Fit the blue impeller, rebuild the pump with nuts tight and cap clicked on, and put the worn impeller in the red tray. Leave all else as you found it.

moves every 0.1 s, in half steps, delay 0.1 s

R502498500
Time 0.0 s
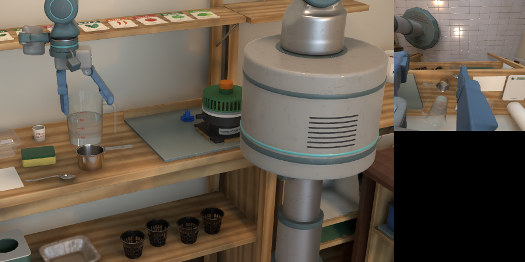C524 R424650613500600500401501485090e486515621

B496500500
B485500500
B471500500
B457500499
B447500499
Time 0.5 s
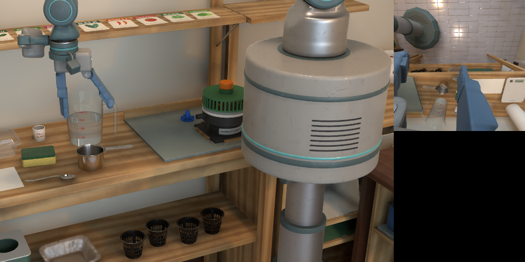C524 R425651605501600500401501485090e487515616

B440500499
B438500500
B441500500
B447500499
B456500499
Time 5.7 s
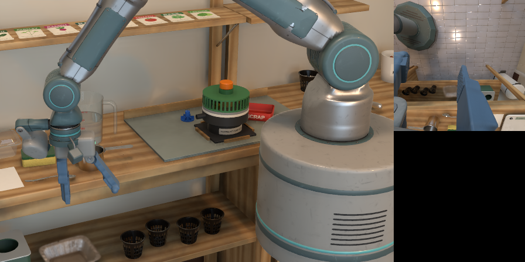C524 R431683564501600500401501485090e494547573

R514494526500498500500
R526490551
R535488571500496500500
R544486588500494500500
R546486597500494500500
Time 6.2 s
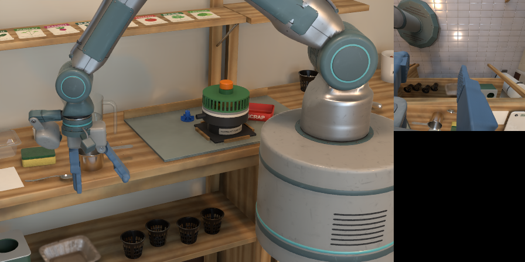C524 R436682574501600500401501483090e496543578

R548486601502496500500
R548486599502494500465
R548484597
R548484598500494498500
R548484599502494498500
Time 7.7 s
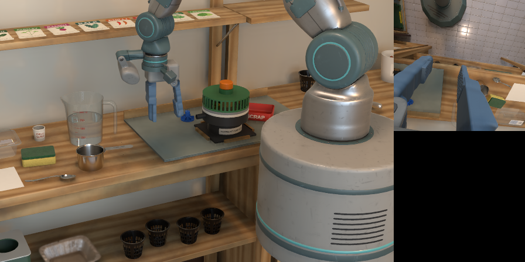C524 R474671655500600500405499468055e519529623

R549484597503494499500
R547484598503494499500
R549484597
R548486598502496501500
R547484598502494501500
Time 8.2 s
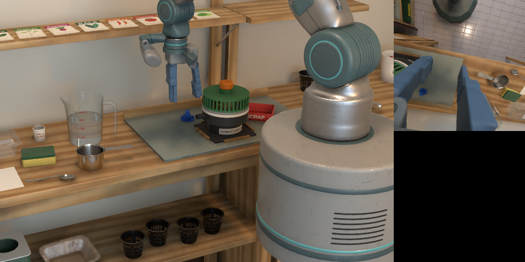C524 R487668681500600499407500463055e528530635

R549484597503494499500
R549484596503494499500
R547484597503494499500
R548484598500494500500
R550486598500494500500
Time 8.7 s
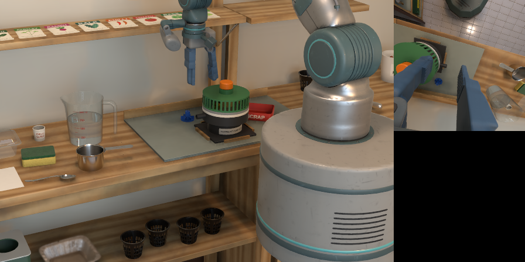C524 R499664707500600500409500458055e536534647

R549486597
R545486591503496499500
R539486579503494499500
R529488557
R521492533
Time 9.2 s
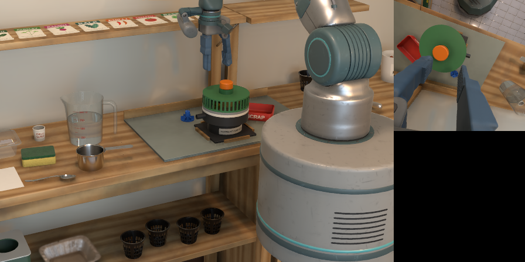C524 R510661731500600499412500453055e542542659

R510496515
hold
hold
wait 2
R502496496
R503494495
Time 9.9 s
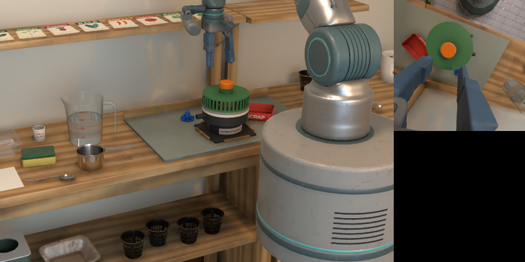C524 R512661734500600500412500453055e543544661

hold
hold
hold
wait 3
R508506493
R515516490
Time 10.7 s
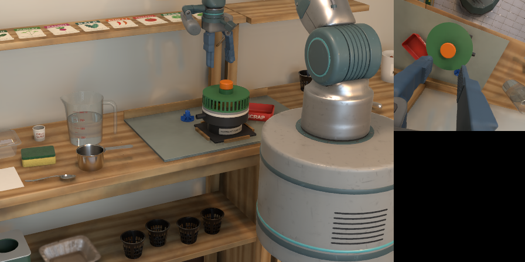C524 R512661734500600500412500453055e544543660

R524530485500498500500
R528538481
R526534482
R518524487
R509518491
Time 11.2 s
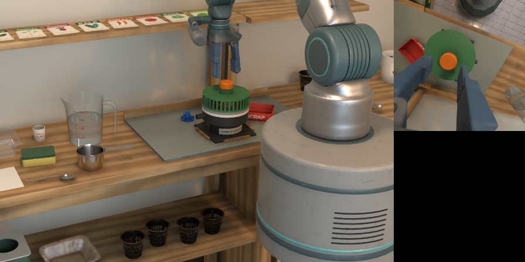C524 R517669730500600500412500453055e545544661

R505520496
R501522498
R501526498
R501520498
R503510499
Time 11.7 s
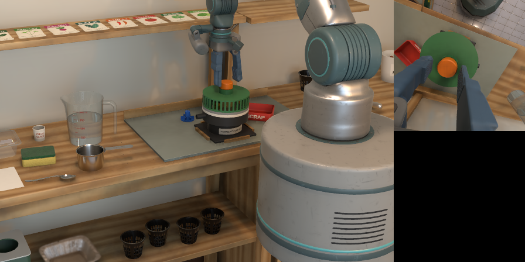C524 R518675729500600500412500453055e544547664

R504502500
R509500500
R509498500
R507496499
hold
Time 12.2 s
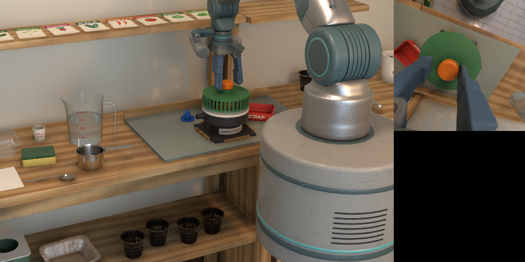C524 R519677730500600500412500452055e545548664

R503496499500500500476
hold
hold
hold
hold
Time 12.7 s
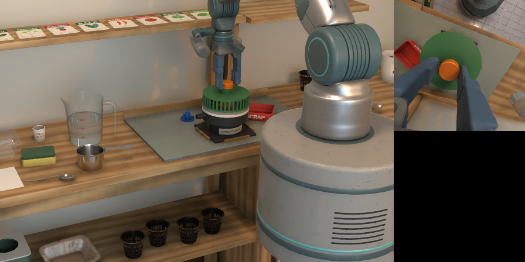C524 R519677730500600500412500452041e545548664

hold
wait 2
R502482496
R502466496
R501456498
R499464497
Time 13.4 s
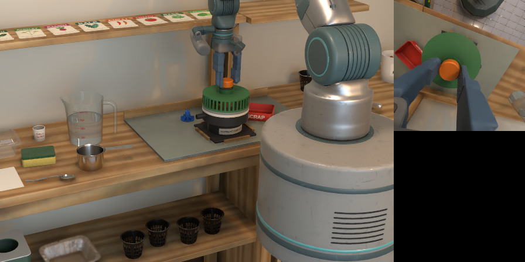C524 R519674730500600500412500452040e545546663

R494472494
R482480488
R462498477
R445518468
R432532461
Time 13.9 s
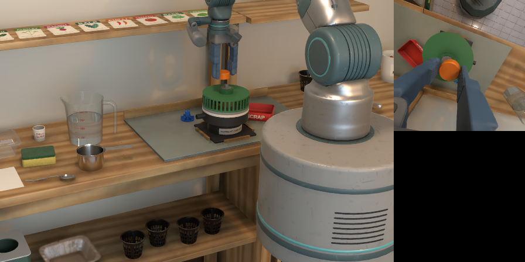C524 R515668728500600500412500453040e544543660

R424536459
R424538461501500503500
R426544469
R433550484
R442556498
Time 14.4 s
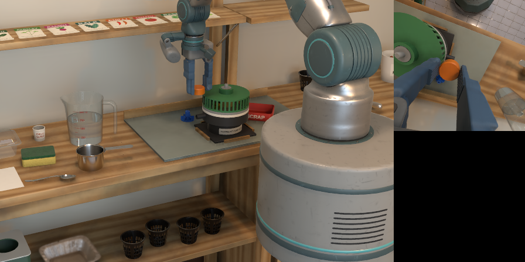C524 R495679719500600500412500453040e531549659

R451558510
R457560516
R463564518
R466568516
R475574512
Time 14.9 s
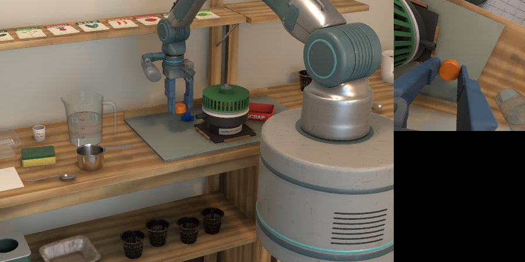C524 R482695721500600500412500453040e522567663

R485574506
R496558503
R502536501
R504516497
R504508497
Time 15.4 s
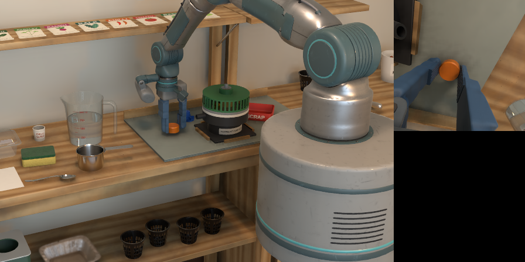C524 R478712723500600500412500453040e518583666

hold
hold
hold
R501498498
R501502498
R501504498
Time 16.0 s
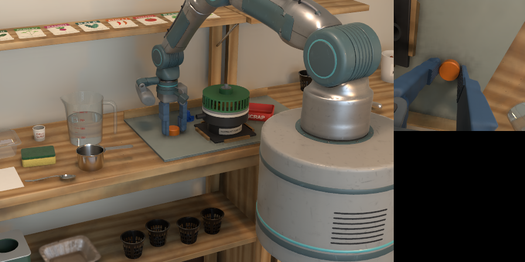C524 R478714723500600500412500453040e518584666

hold
R503500499
hold
hold
R501496498
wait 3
R504498497500500500514
hold
hold
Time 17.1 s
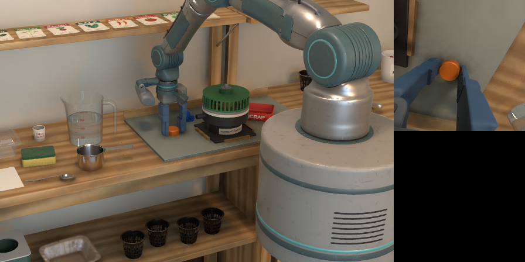C524 R477714723500600500412500453040e518584666

R503496499
hold
R497496496
R492498493
R492492493
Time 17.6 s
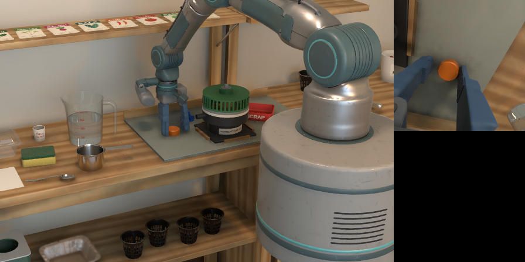C524 R477714723500600500412500453055e518584666

R498480495
R502458496
R504436497
R503418499
R503410499
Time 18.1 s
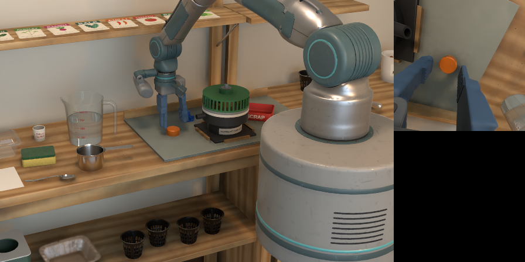C524 R476705723500600500412500453055e518578665

R509408500
R520408502498500499504
R541416504
R563426509500502500500
R582436512
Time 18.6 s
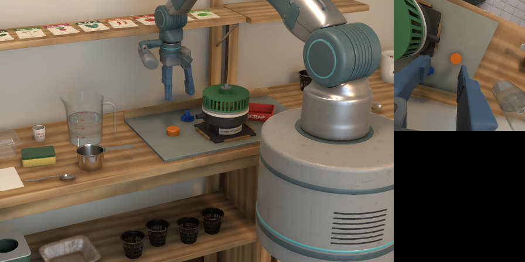C524 R482682723500600500412500453059e523561661

R590444514498502499500
R593450513498502499500
R594452515
R590454513500502500500
R584456512
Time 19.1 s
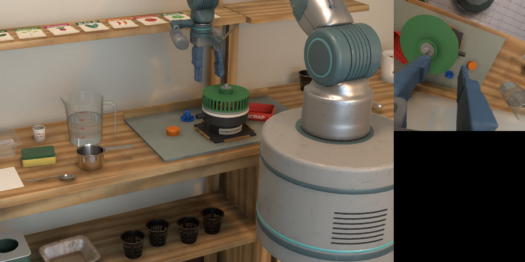C524 R505669727499600500411499454059e538546660

R563472507499502497500
R542492505
R521522502
R509548500
R502550496
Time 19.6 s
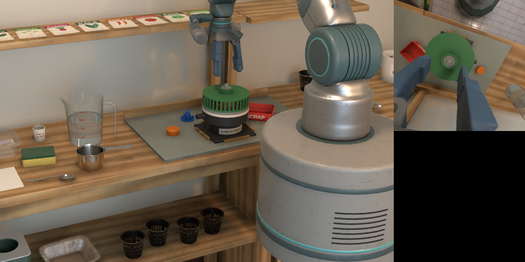C524 R517668729500600500411500455059e546542660

R501534498
R501514498
hold
hold
hold
hold
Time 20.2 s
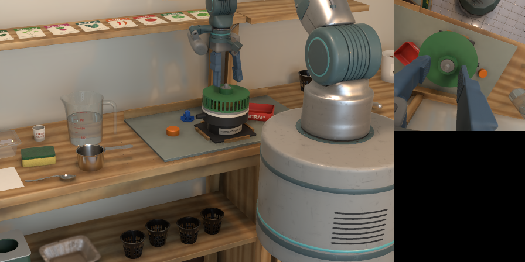C524 R517675729500600500411500455059e544547663

hold
R501504498
R501514498500502500500
R501524498
R501526498
R502520496
R504508497502500501500
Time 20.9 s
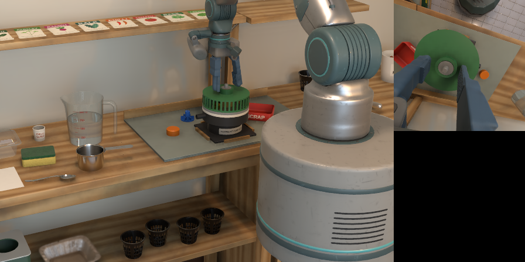C524 R517679729500600500410500456059e543550665

R507502499
R508498502
R508498502
hold
hold
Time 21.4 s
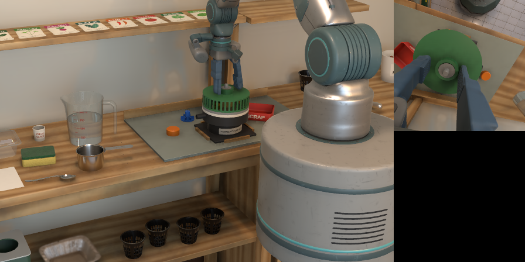C524 R518681730500600500410500456059e544550666

R503496499500500500476
hold
hold
hold
hold
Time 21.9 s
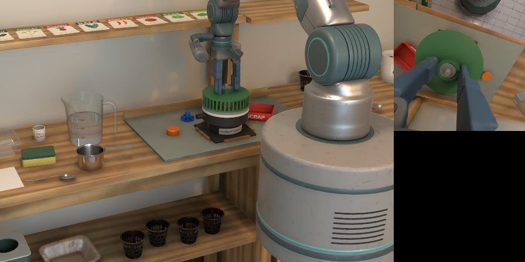C524 R518681730500600500410500456045e544550666

hold
R502486496
R502472496
R501444498
R501422498
R501410498
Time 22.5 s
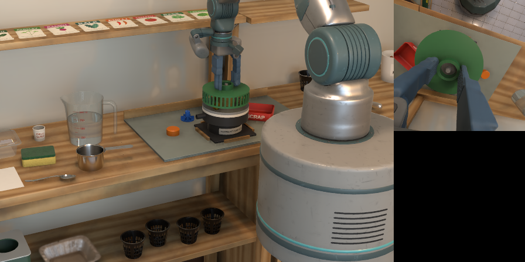C524 R518676730500600500410500456045e545547664

R502414496
R498438490
R492464480
R483492463
R474506445
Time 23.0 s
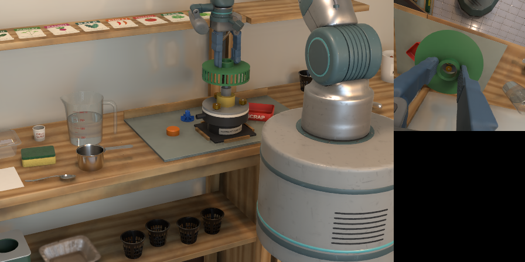C524 R517658728500600500410500456045e547537657

R467514430
R464518424
R458524426
R454530430
R448540443
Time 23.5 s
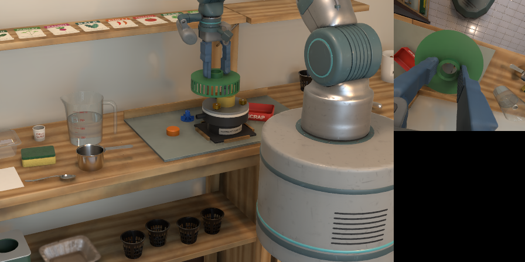C524 R508663711500600501410500456045e541533650

R442550454
R439556465
R437558474
R442562478
R450568480
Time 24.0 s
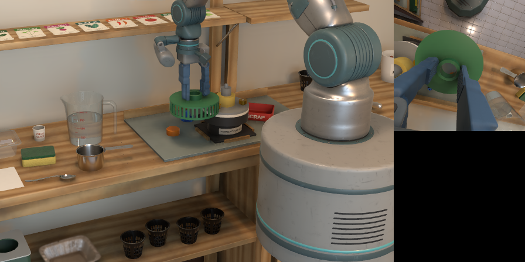C524 R492677700501600500410501456045e529541649

R463572484
R478572489
R494568495
R499560497
R503546499
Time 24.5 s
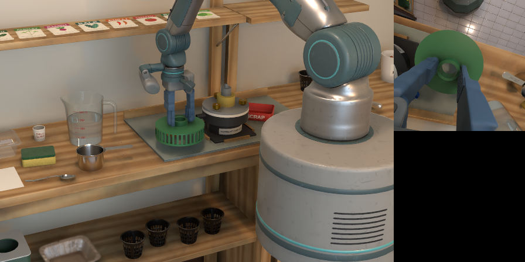C524 R483696697500600500410500456045e519555654

R503530499
R503516499
R502508496
hold
R501500498
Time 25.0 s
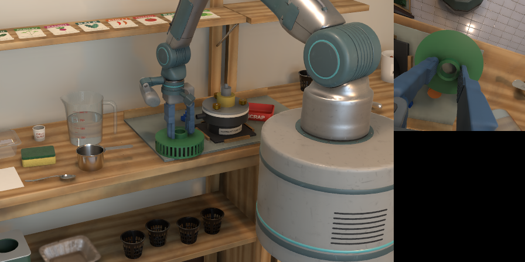C524 R483704697500600500410500456045e517561656

hold
hold
R501496498
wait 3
R503498499500500500514
hold
hold
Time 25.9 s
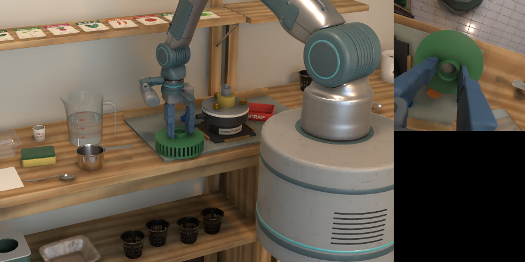C524 R483704697500600500410500456045e517561656

hold
hold
R500498496
R495498493
R492492494
R495484496
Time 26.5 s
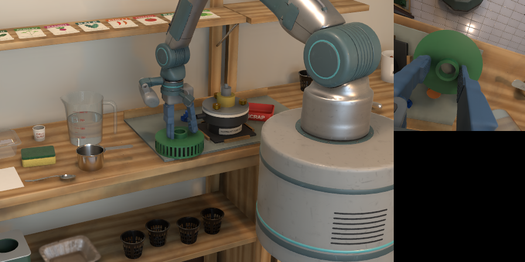C524 R482705697500600500410500456059e517561656

R501468498
R504452497
R511448501499502502500
R520456505500504500509
R541464515500510500500
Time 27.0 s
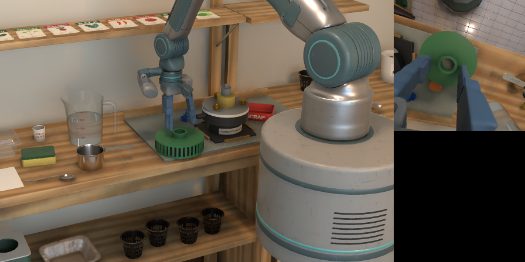C524 R482696697500600500410500457059e519555653

R561462524500514500500
R579458533500518500500
R585456541500518500500
R578462554500518500500
R565470566500514500500
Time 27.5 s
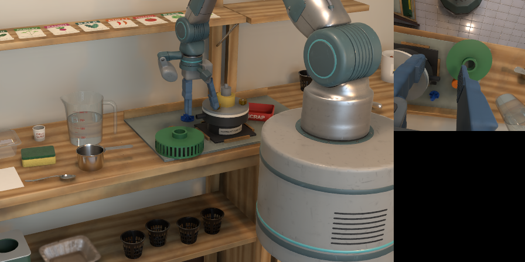C524 R498686704499600500405499468068e530546655

R552480571499512498500
R544484574499510498500
R538488571500508498500
R534488565502506500500
R526490549502504500500
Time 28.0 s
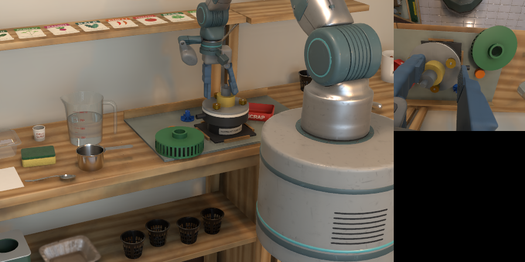C524 R511681723500600499402500479068e540548663

R518492532
R509494516
hold
hold
hold
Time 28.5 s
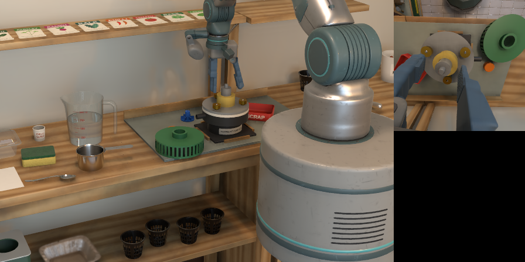C524 R515680731500600500402500481068e543551666

R502498498
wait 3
R502508498500502500500
R502520498
R502526500
R502522500
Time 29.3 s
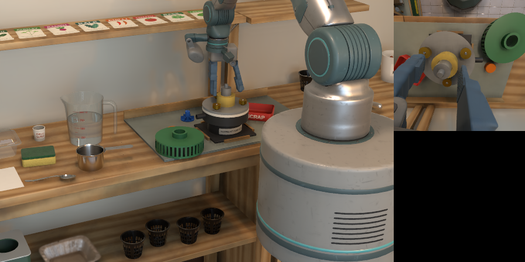C524 R515683731500600500402500482068e542553667

R502516498
R503510496
R502506498
R502506498
R504504499
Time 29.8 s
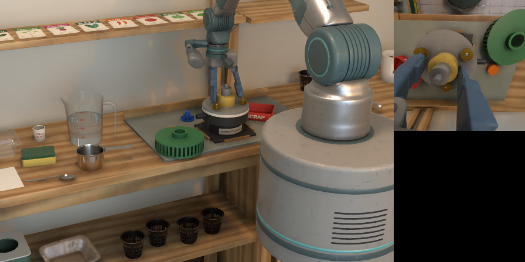C524 R515687731500600500402500481068e542556668

R506500499
R508496500
R506496499
hold
R502498498500500500481
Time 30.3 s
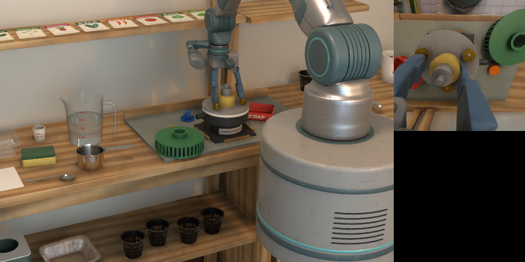C524 R516688731500600500402500482068e542556669

hold
hold
hold
hold
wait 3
R500484498
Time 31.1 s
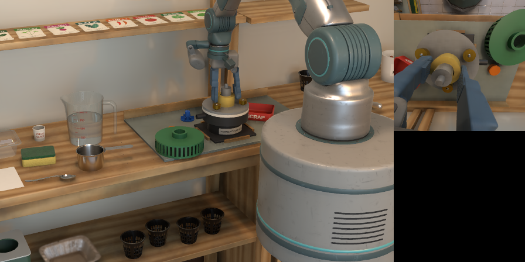C524 R516688731500600500402500482055e542556669

R500470498
R502444498
R502422498
R502410498
R501416496
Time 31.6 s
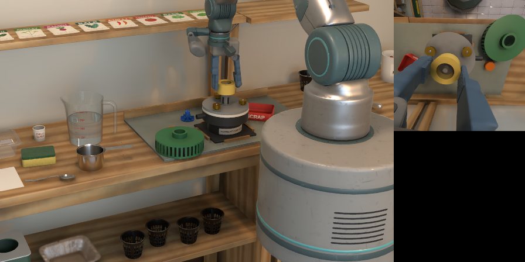C524 R516676731500600500402500482055e544550665

R494440491
R485468483
R469496468
R456516455
R445528445
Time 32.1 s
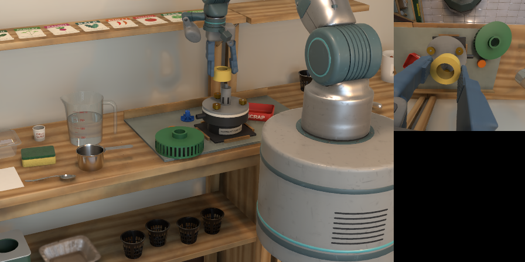C524 R512666727500600500402500482055e543542659

R440530440
R439530437
R439530437
R439532437
R441530438
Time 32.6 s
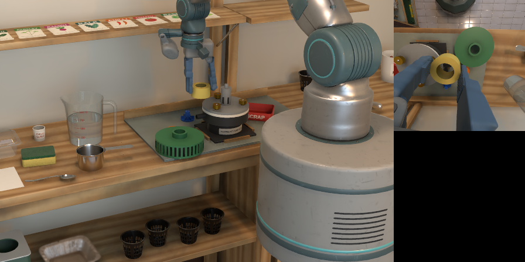C524 R495675711500600500402500482055e533543655

R444528442
R451524450
R464526463
R480530476
R492544488
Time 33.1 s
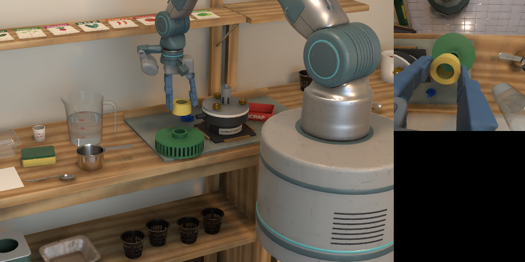C524 R482683699500600500402500481055e523547650

R499552496
R502544498500500500500
R502526498
R502510498
hold
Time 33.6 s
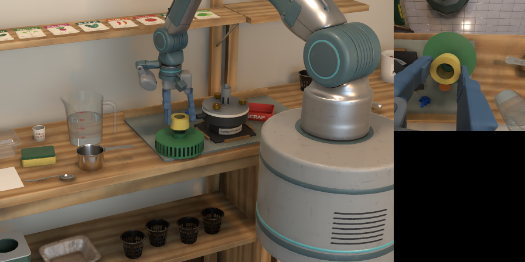C524 R481694698500600500402500482055e519554653

hold
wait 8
R502504498
R500512498
R500512498
R502506498
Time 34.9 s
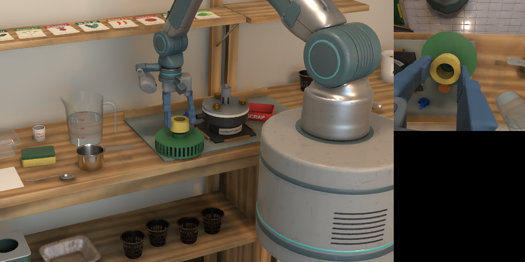C524 R481696699500600500402500481055e518556654

R502504498
hold
R502500498
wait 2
R502498498500500500513
hold
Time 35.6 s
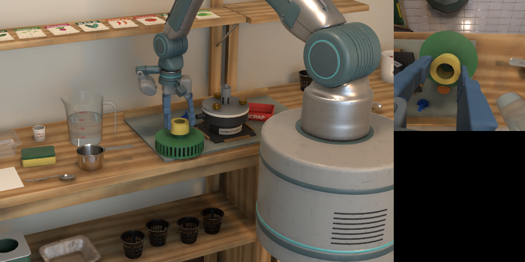C524 R481698699500600500402500481055e518557654

hold
hold
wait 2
R500496498
R494496497
R493492495
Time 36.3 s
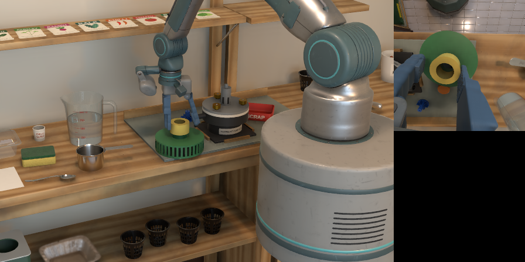C524 R481698699500600500402500481068e518557654

R497484495
R500468498
R502450500
R508446501500506500500
R518458503500516500500
